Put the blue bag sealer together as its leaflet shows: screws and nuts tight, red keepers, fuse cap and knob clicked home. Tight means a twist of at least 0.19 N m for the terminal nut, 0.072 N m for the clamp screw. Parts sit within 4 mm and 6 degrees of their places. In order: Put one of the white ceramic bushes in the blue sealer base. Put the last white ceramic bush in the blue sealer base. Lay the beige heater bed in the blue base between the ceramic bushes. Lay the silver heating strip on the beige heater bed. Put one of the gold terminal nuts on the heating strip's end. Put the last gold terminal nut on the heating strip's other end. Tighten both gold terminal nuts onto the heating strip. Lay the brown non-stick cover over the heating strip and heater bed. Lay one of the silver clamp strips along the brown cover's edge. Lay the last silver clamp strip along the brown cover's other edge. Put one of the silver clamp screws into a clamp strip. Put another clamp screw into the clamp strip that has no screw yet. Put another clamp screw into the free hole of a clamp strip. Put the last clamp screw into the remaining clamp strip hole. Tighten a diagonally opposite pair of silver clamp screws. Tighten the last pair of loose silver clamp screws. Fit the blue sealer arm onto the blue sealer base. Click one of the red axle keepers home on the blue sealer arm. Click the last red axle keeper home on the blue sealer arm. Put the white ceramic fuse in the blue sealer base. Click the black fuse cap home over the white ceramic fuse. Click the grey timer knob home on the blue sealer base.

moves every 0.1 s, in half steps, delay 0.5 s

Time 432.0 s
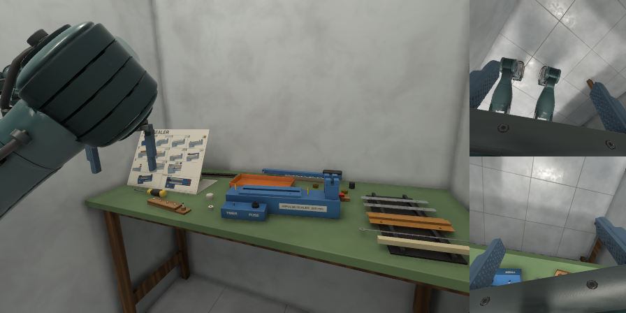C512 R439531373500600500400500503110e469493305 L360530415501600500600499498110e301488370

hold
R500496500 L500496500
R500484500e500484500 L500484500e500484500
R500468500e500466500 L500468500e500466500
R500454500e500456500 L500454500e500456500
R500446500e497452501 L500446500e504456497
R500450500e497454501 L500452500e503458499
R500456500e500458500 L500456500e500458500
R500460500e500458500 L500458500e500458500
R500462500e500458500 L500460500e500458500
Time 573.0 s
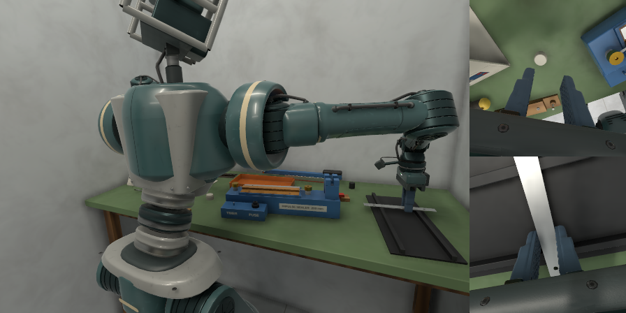C512 R634592428500600499534501594020e594510371 L479551483500600500543500410033e408481502

R500492500
R500482500
R500462500
R500440500
R500418500
R500404500
R498404499
R498414499e497470494
R500434500
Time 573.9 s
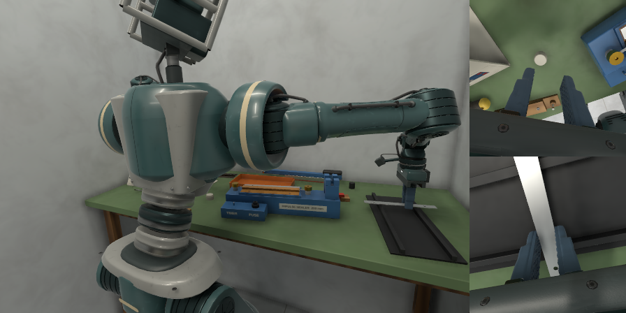C512 R634588428501600499534501594019e594509369 L479551483500600500543500410033e408481502

R500452500
R500476500
hold
hold
hold
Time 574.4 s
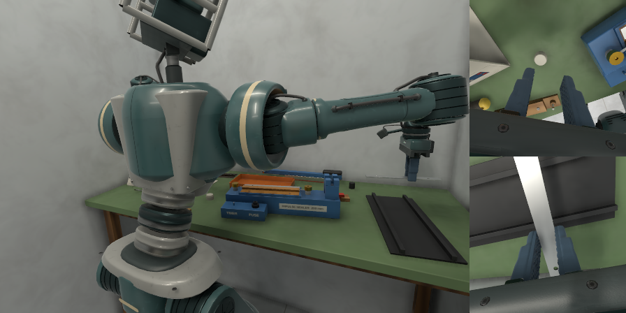C512 R634566428501600499534500594019e594502365 L479551483500600500543500410033e408481502

B497501502
B489505509
B477511520
B465516530
B455520538
B448522544
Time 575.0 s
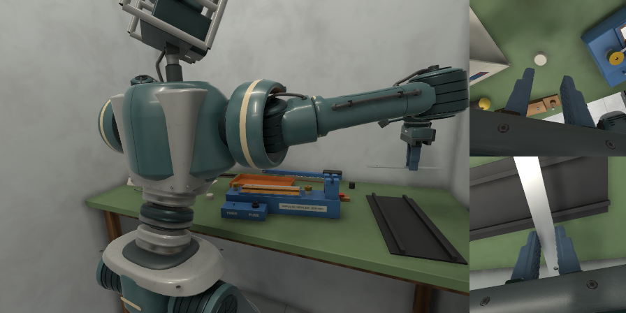C512 R634558428500600499534501594019e593500366 L479551483500600500543500410033e408481502

B444524548
B442525550
B443524549
B446522546
B453520541
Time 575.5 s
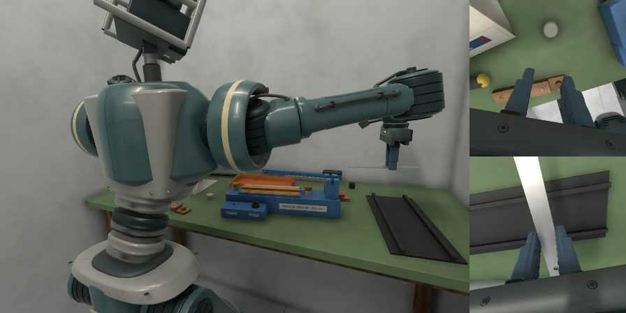C512 R618558434500600499526501596019e583500368 L459551475500600500550500413033e386481488

B462517534
B473512525
B484507514
hold
hold
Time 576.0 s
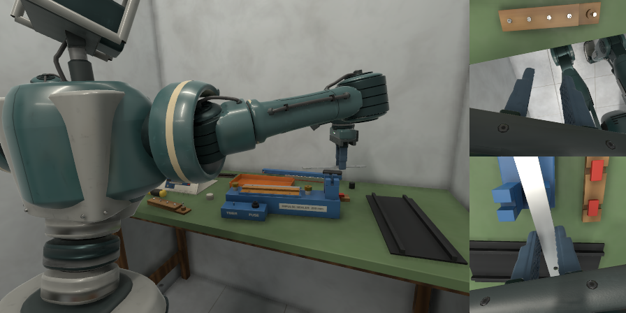C512 R581558441501600499508501600019e559500369 L417551452500600500565500424033e344481452

hold
hold
hold
hold
hold
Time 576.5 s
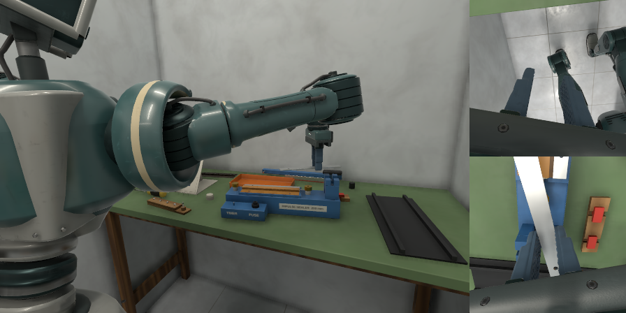C512 R565558442501600499500501600019e549500369 L401551440500600500571500429033e328481434

R475490500507506499500
R448482499516512500500 L499500497
R421490498523516499500
R407508499526520498500
R404532500529522498500
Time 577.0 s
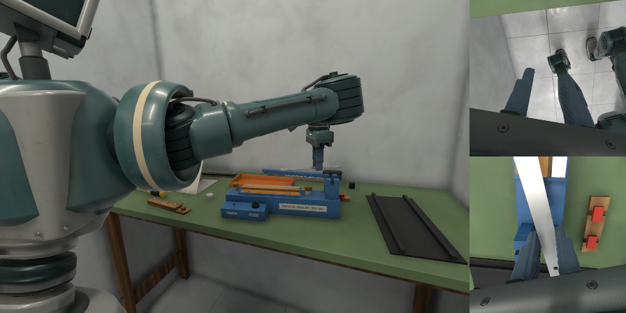C512 R566558442501600499501501600019e549500369 L402551441500600500571500429033e328481435

R409548500527522497500
R420556499524518497500
R435554498520514497500
R455548498513510498500
R475538500507506499500
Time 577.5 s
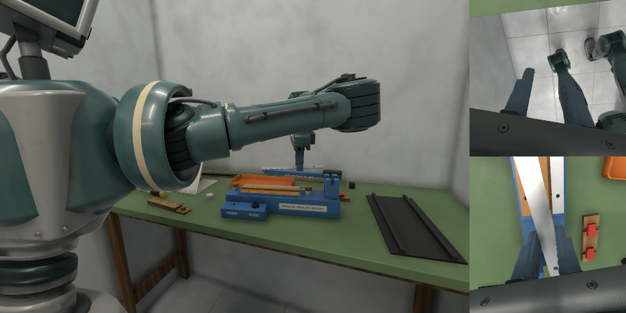C512 R548557442504598517514482597019e551502359 L401551440500600500571500429033e328481435

R488522500
hold
hold
hold
hold
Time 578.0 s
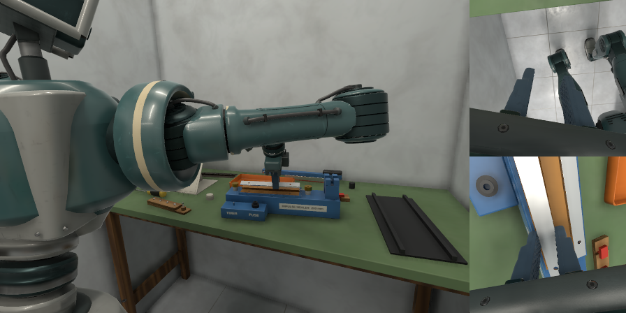C512 R530571441510594534526465590019e552507354 L401551440500600500571500429033e328481435

R502500501
R504500502
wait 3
R504504500
R506508501
R504510500
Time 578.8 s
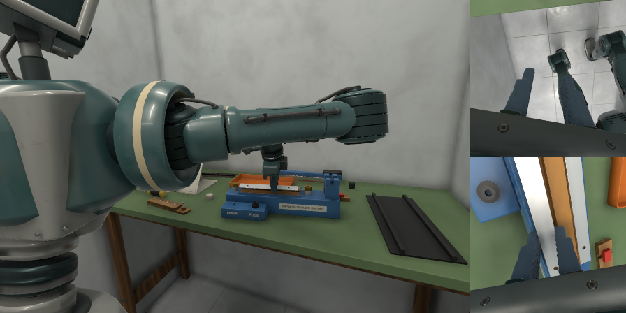C512 R530573442510593534526464590019e552507354 L401551440500600500571500429033e328481435

R502508501
R500506500
R500508500
R500508500
R500508500
hold
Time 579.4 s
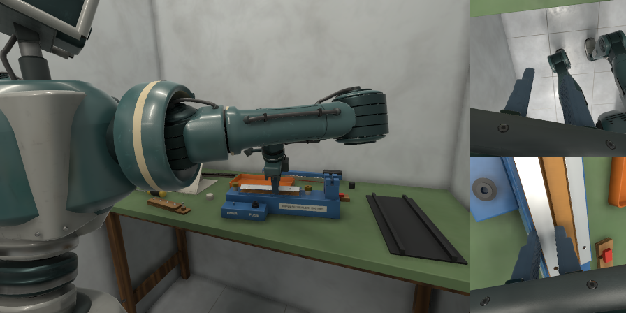C512 R531574442510593534526464590019e552508354 L401551440500600500571500429033e328481435

hold
hold
R500506500498500499510
R500506500498500499506
hold
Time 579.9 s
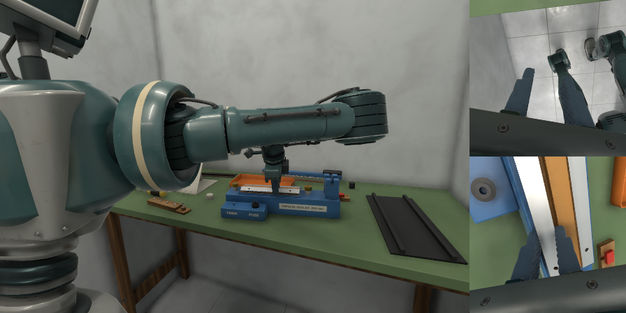C512 R531576442510593534526464590019e552508355 L401551440500600500571500429033e328481435

hold
R499500497e499492497
R499488497
R486472504
R460466510497502501500
R430468519494506503500
R405476528491508504500
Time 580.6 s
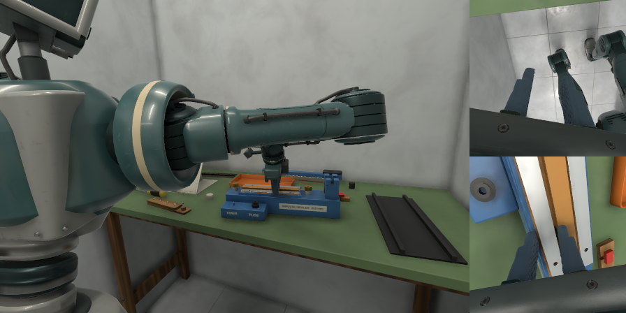C512 R531576442511593534526464590025e552508355 L401551440500600500571500429033e328481435

R388482530489508503500
R382484531489508503500e460462610
R382488531489508503500
R382498531491508504500
R382512531490508506500
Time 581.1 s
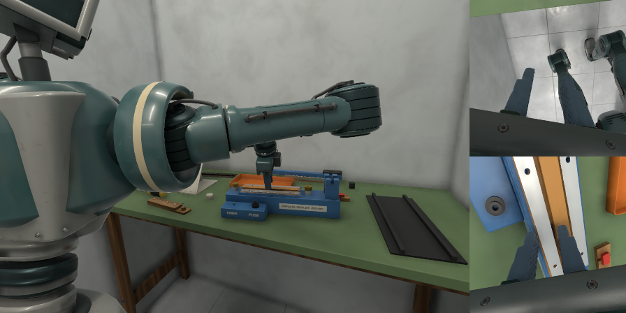C512 R523569444510594532528467590025e551504361 L401551440500600500571500429033e328481435

R384522532490508506500
R385528530490506506500e418504592
R383532529490506506500
R385532530491508504500
R384532532493508505500
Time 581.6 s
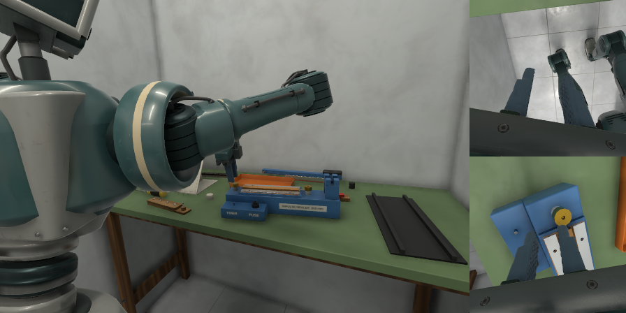C512 R491566452509597521536477590025e539496390 L401551440500600500571500429033e328481435

R384530532492508507500
R385530530492508507500
R388530530492506507500
R398530528493506505500
R418530524495506504500
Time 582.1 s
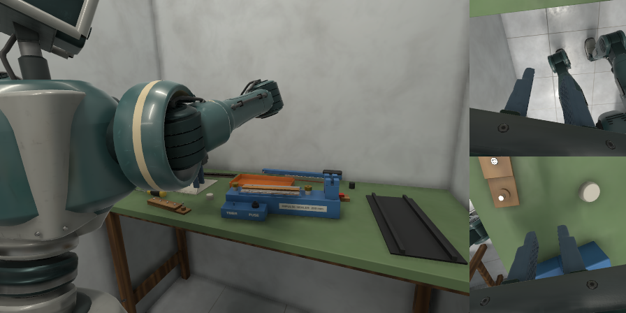C512 R460574460506599511544488589025e516499414 L401551440500600500571500429033e328481435

R445532517498504504500
R471526511
R490514506501500503500
hold
hold
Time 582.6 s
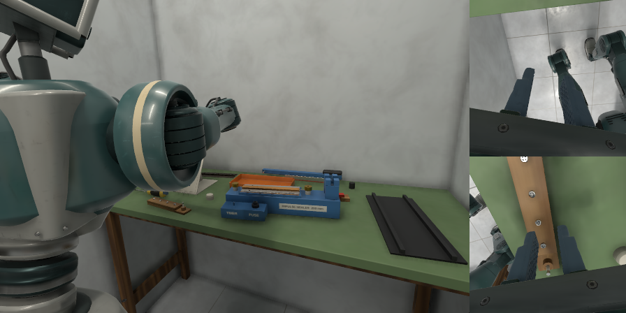C512 R429582468502600501550498586025e488509426 L401551440500600500571500429033e328481435

hold
R502506501500500500494
R504514502
R502518501
R500518500
